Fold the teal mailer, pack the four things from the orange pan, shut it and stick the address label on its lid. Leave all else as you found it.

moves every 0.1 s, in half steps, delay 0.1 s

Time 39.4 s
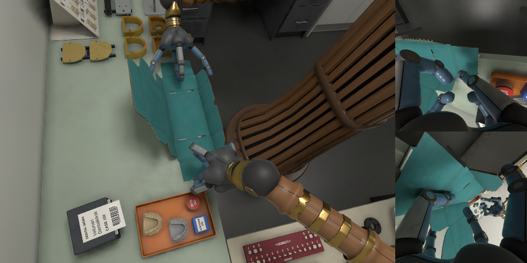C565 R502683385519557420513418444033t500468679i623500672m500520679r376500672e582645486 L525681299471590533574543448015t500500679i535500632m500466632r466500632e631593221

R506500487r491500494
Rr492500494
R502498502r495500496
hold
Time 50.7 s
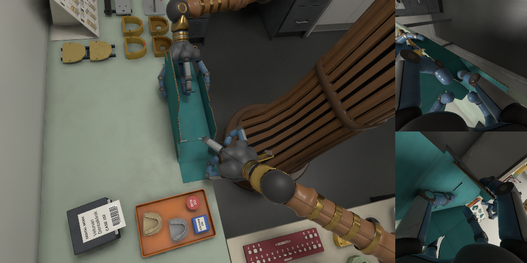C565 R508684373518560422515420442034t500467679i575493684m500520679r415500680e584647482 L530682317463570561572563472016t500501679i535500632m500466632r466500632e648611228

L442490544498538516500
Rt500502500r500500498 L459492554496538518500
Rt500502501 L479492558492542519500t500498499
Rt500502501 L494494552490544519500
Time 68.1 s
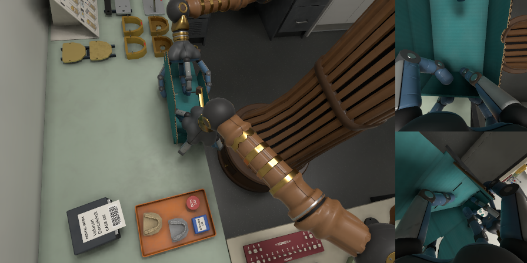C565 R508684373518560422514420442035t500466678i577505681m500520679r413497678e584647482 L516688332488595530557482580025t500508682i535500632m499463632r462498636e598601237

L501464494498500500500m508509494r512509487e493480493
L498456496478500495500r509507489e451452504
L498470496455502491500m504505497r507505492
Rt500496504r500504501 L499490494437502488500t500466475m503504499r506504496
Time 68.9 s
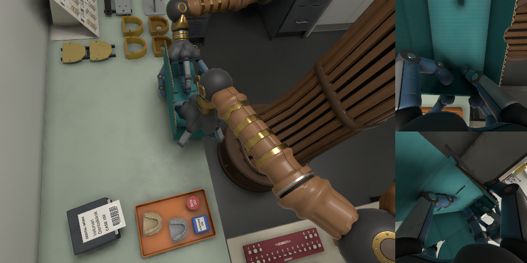C565 R507685374518559421513419443026t500475677i577505681m500520679r412504680e585648482 L515680331494600496556506583031t500514685i535500632m495463633r464500622e572586250

Rt500474507r501496499 L507530493451502488500m512509495r509506503
Rt500479504i500502499r501494498 L507530495m514510494r506505505
Rt500483502i500504499r501493498 L507532493475506493500m516512490r507506505
Rt500485500i500505498r503494498 L507528493m518513489r507507505
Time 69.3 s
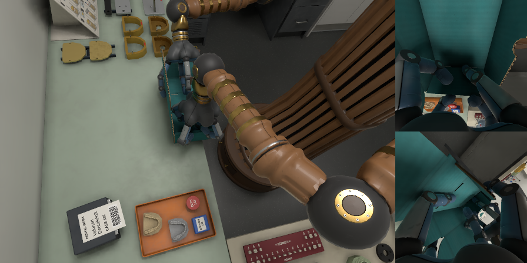C565 R508684373518558421514419443034t500467679i577506681m500520679r411498678e585648482 L516685330498598480555518582039t500516686i535500632m491458639r465498624e566586258

Rt500487500i501504498r504497499 L507524495t500457472m519514487r508508506
Rt500490500i501504498r506502501 Lm520515485
Rt500493502i501504499r507507503 Lm521515484r509509507
Lt500456471m521516483r509510508
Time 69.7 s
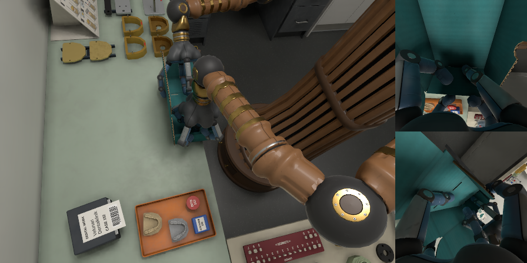C565 R508684372518560422514420442036t500465678i578512679m500520679r412497678e584647482 L516686330498598480555518582040t500516686i535500632m491457640r464498625e566587258

L507518495479508493500m522517481r509511509
L507520495489508495500m523517480
L507520493498508498500m523518478r509512510
L509522493504508498500t500456470m524518481r508512512e509506491
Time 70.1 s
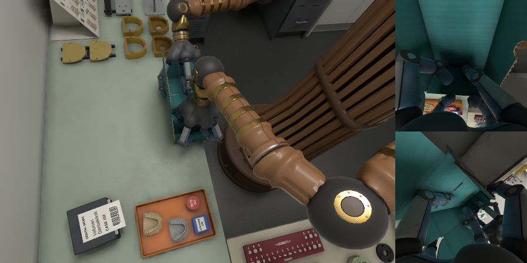C565 R508684373518560422514420442034t500466678i579513678m500520679r412500679e584647482 L516686330497599486555513583037t500516686i535500632m493459638r467500624e570588254

L507526493506508501500t500456470m522518476r507511513e514508488
L507528495508508503500t500456470m520517476r505509515e522514484
L507528495509506505500m519517476r504508515e528520483
L504528497513506506500m517517477r502508517e533520480
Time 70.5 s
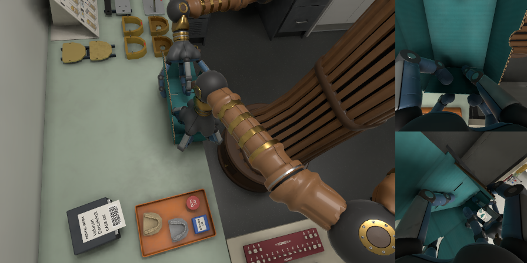C565 R508684373518560422514420442034t500466678i579513678m500520679r412500679e584647482 L516686329496600503555500584032t500515685i535500632m498463634r472504621e581591245

L504526500515506508500m515516477r500507517
L504524502515506508500r499505518
L504520502515506508500m502506494r497505519
L502504504519504510500t500461473m500502502r495503521
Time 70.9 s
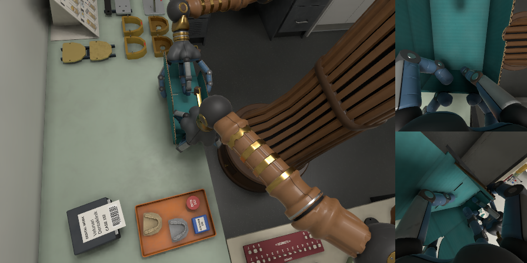C565 R508684373518560422514420442034t500466678i579513678m500520679r413500679e584647482 L516687330492596526556483581016t500510683i535500632m512474614r476505619e594597238

L501486506515502510500m499501505r493503521e534510484
L499470506489500505500t500466474m498500506r491502520
L499466506464500498500t500470476m497499506r490502518
L499480506446500494500m497497506r492501513
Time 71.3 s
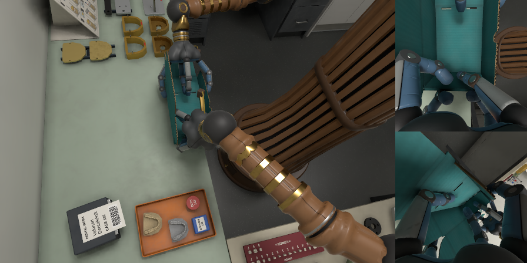C565 R508684373518560422514420442034t500466678i579513678m500520679r414500680e584647482 L516681331490595531558480579000t500492674i535500632m510475620r471503634e592594237

L498498502436500492500m494494509r490501511e374436574
L498510496436498492500t500483485m493492509r491500507
L499516492442498493500t500485487m494493506r492500505e396464596
L500522486456498495500t500487488m497496503r494500502e426478578
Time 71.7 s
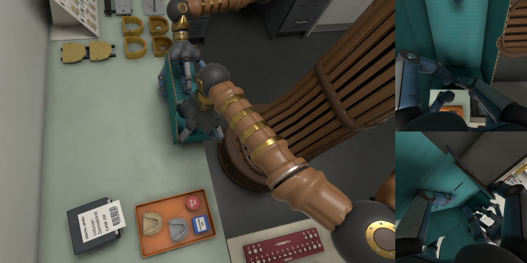C565 R508684373518560422514420442034t500467678i579513678m500520679r414501680e584647482 L516681332498599490558510581000t500483668i535500632m502469630r463501643e567583255

L500526482470498498500t500494495r496500501e459498554
L500534480482500500500t500497497r498501500e482510530
L500540480t500501500r499502499
L501544478498498502500t500504503r500503500
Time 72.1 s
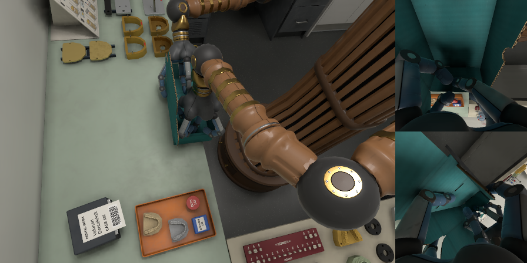C565 R508684373518559422514420442034t500467678i579513678m500520679r414502680e584647482 L517683332501596471559523577000t500480664i535500632m500466632r458498640e560582265

L501546478t500505504r504504500
L501544476t500503504r507505499
Lt500510508r509505498
Lt500507506r510506498
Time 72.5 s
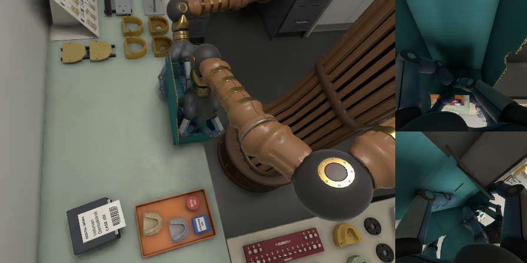C565 R508684373518559422515420442034t500467678i579513678m500520679r414502680e583647482 L516685332501595469559525577000t500480664i535500632m500466631r457497635e559583266

Lt500516511r510506499
Rt500501501r496500500 Lt500512509m501499502r510506500
Rt500502502r494500500 Lt500514511m501499503r510506500
Rt500502502r493500499 Lt500516511r510505501
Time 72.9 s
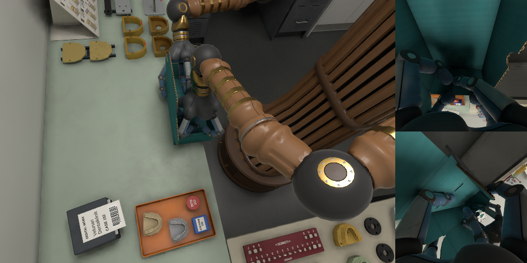C565 R508685374518560422514420442032t500469679i579513678m500520679r412502680e584647482 L516685332500595468559525576000t500486669i535500632m500467630r460500632e559583266

Rt500498502r498500500 Lt500517511m501499504r511505501
Rt500495501r502500500 Lt500515508r511504501
Rt500491500 Lt500511506m500499503r511503501
Rt500489499r503500500 Lr509502502
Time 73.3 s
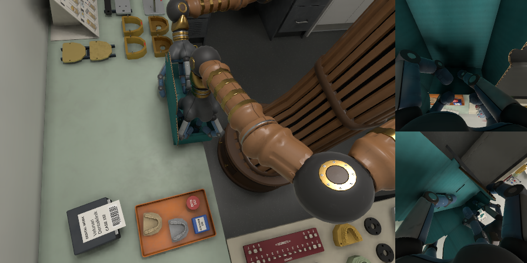C565 R508685374518559421514419443031t500470679i579513678m500520679r409502680e584647482 L517685330502595469559524577018t500504681i535500632m501466631r463502629e560583265

Rt500488499 Lt500503501m499498504r509502505
Rt500489500 Lt500502501r509501506
Rt500490502 Lt500501500r510501506
Rt500492504 Lt500498499m499499504r509500507
